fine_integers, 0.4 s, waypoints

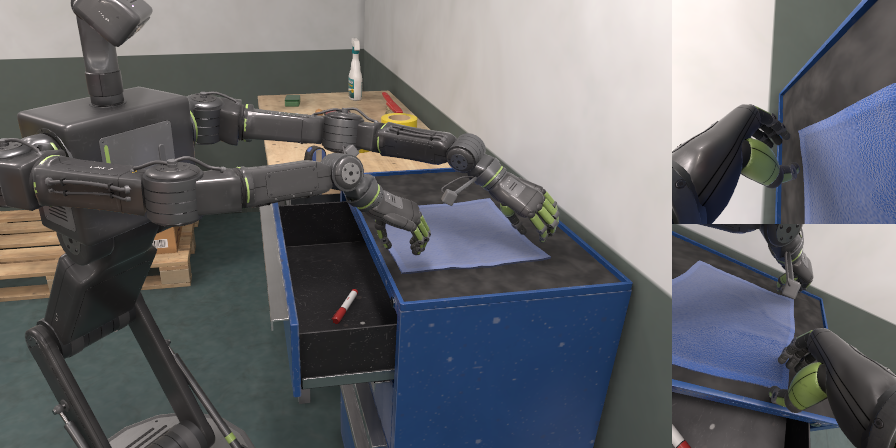R 540 272 1017, -8 26 -96, 81 58 9, 35, tips 15 22 124, 21 72 125, 4 72 125, -12 73 122, -27 75 109. L 734 491 1008, 25 47 -85, -95 29 -13, 36, tips 15 -21 125, 21 -72 126, 4 -72 125, -12 -73 122, -27 -75 109. Camera 1060 -658 1560, -53 73 -43, 81 59 0
54049,27228,101709,-13237,-26206,-2918,3541,1503,2172,12415,2099,7217,12538,406,7208,12513,-1244,7293,12175,-2730,7483,10906,73406,49111,100758,-15933,20722,3043,3592,1513,-2115,12452,2091,-7203,12560,397,-7210,12524,-1243,-7316,12167,-2728,-7479,10908

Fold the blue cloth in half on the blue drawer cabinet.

55474,28637,99227,-13283,-26221,-3015,3544,1530,2163,12413,2095,7282,12554,406,7267,12521,-1247,7286,12178,-2729,7442,10904,74139,49347,99029,-15493,20787,3209,3624,1511,-2023,12486,2089,-7222,12563,396,-7219,12522,-1246,-7307,12169,-2722,-7463,10907
